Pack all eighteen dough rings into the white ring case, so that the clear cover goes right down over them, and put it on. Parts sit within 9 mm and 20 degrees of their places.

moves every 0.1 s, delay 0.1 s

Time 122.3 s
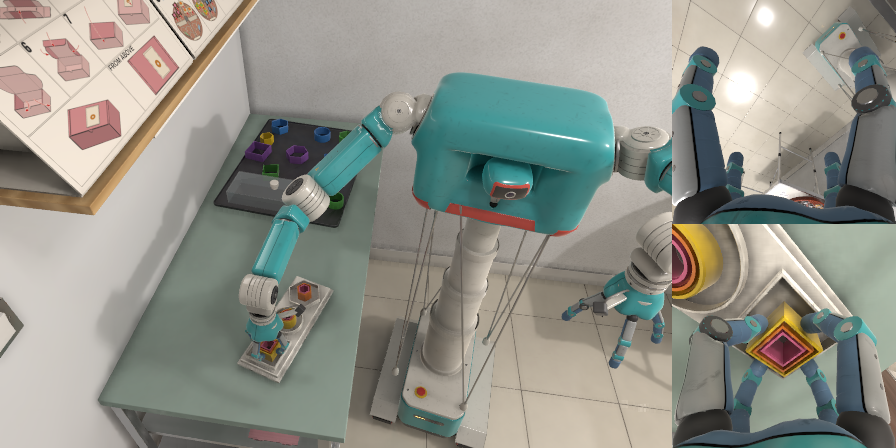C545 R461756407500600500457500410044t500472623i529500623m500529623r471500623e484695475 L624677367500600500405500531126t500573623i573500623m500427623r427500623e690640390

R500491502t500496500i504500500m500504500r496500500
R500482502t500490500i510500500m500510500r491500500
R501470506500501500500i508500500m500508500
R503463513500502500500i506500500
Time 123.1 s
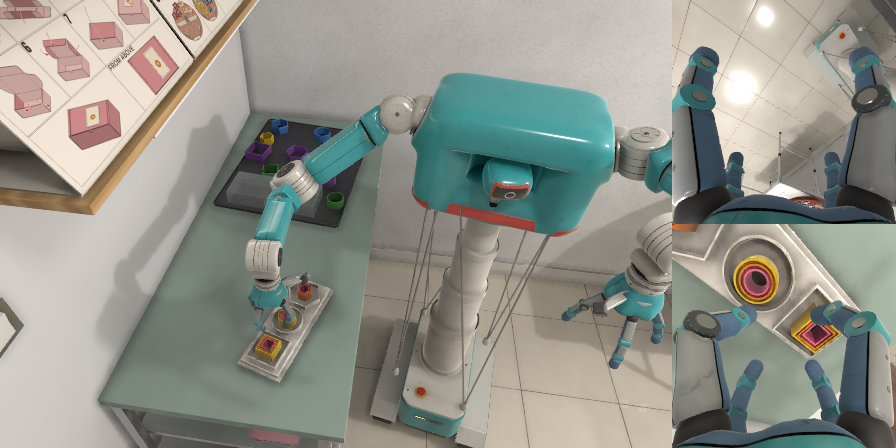C545 R464740422499600500452500412065t500461623i539500623m500539623r461500623e477695490 L623677367501600500405500531126t500573623i573500623m500427623r427500623e690640390

R511499554500505500500
R509499554500505500500
R508499554501505499500
R507499555501505499500
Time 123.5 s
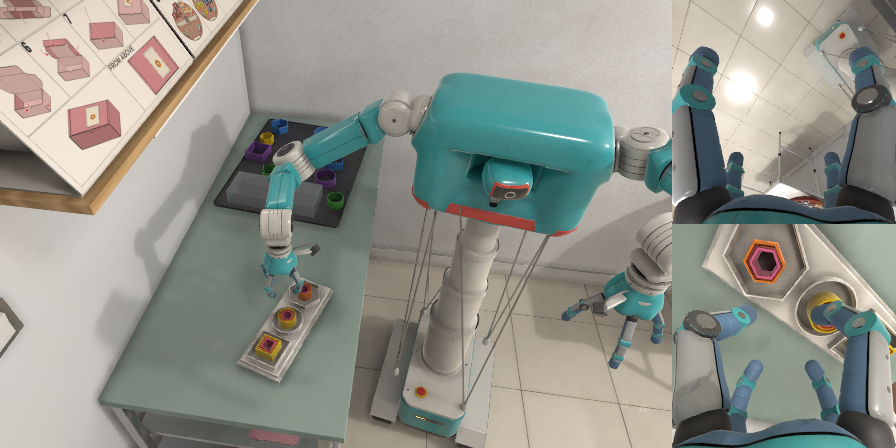C545 R468740445499600500446499416065t500461623i539500623m500539623r461500623e474696514 L624677367501600500405500531126t500573623i573500623m500427623r427500623e690640390

R504499555500505500500
R502499554500505500500
R500499555501505499500
R498499555501505499500
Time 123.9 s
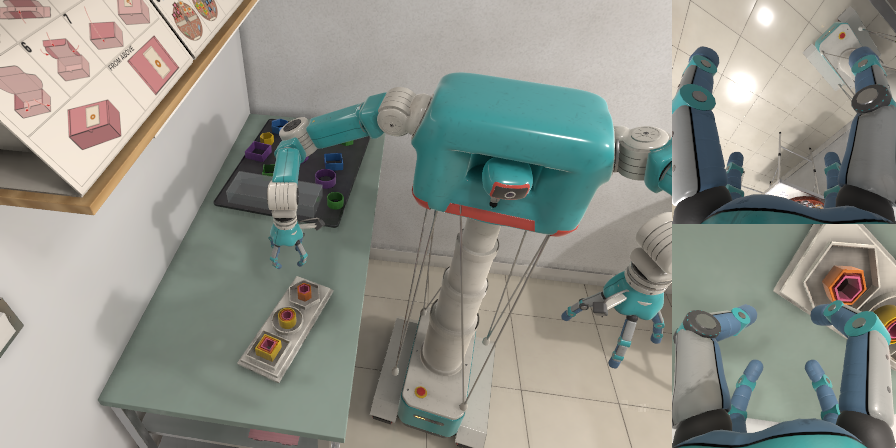C545 R470740469500600500440500420065t500461623i539500623m500539623r461500623e477692538 L624677367501600500405500531126t500573623i573500623m500427623r427500623e690640390

R497500555500505500500
R496500555500505500500
R495499555500505500500
R494499554500505500500
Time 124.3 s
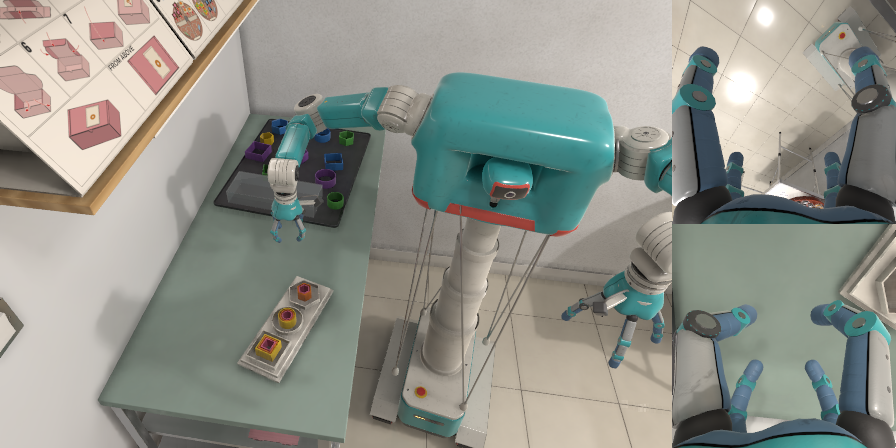C545 R469740493500600500434500425065t500461623i539500623m500539623r461500623e486686561 L624677367501600500405500531126t500573623i573500623m500427623r427500623e690640390

R495500554501505500500
R497500554501505500500e537492533
R501499554500505501500e546506527
R505499554500505501500e553516522
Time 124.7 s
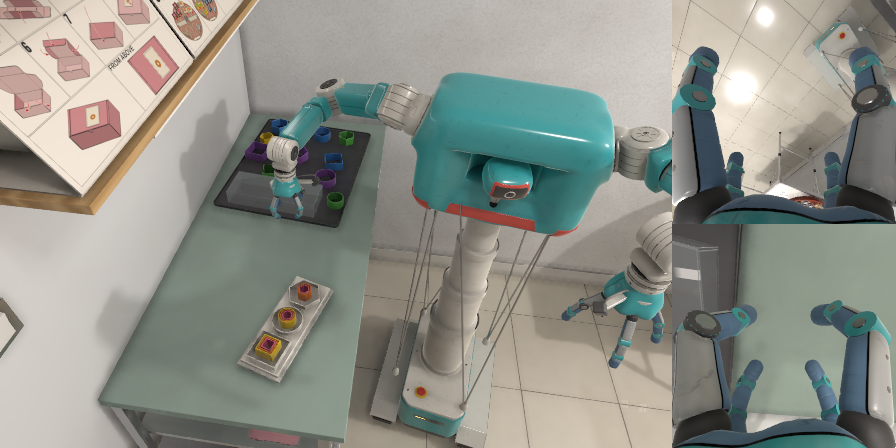C545 R467740517500600500429500430065t500461623i539500623m500539623r461500623e501681578 L624677367501600500405500531126t500573623i573500623m500427623r427500623e690640390

R511499552501505500500e553516517
R518499549501505500500e553511513
R529500541500505500500e558512509
R540500533500505500500e563514503
